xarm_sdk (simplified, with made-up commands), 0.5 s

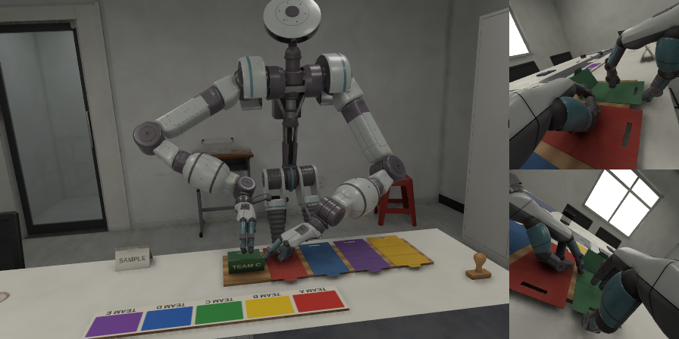R 432 -292 36, 36 -8 -93, 91 -19 37, 60, tips 21 17 153, 30 97 155, 6 97 154. L 496 -196 -7, -13 -42 -90, -58 76 -28, 0, tips 44 -96 117, 39 -138 149, 7 -50 81. Base. Camera 1549 -427 564, -97 15 -21, 16 99 -6
right.set_servo_cartesian([431.8, -292.1, 36.1, 158.2, 0.0, 78.0])
right.set_gripper_position(428)
right.move_thumb(20.7, 16.5, 153.3)
right.move_index(30.1, 96.9, 155.2)
right.move_middle(6.0, 96.7, 154.5)
left.set_servo_cartesian([495.6, -196.0, -6.9, -163.0, -20.0, -148.7])
left.set_gripper_position(0)
left.move_thumb(44.1, -96.2, 117.1)
left.move_index(39.4, -138.2, 148.9)
left.move_middle(7.3, -50.4, 80.6)
base.move(0.0, 0.0, 0.0)

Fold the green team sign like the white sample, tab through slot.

right.set_servo_cartesian([434.6, -291.6, 60.9, 147.9, 0.3, 77.6])
right.set_gripper_position(322)
right.move_thumb(22.8, 21.6, 153.3)
right.move_index(30.1, 96.8, 155.2)
right.move_middle(6.0, 97.2, 154.4)
left.set_servo_cartesian([494.8, -196.0, -13.7, -165.0, -19.8, -148.2])
left.move_thumb(44.1, -96.2, 117.0)
left.move_index(37.4, -126.2, 152.9)
left.move_middle(7.3, -50.4, 80.5)
base.move(0.0, -0.1, 0.0)
